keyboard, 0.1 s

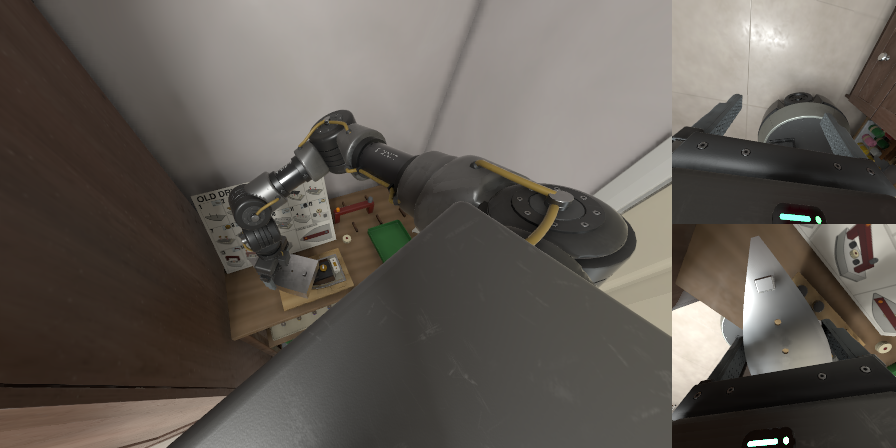R -174 676 302, 0 100 0, 26 0 97, 100. L -277 1038 -444, 0 100 0, -32 0 95, 110. Base. Head -40 55. Camera 1608, 0 82 57, 100 0 0

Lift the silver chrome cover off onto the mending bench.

R> a19 f6 s5 e8 x8
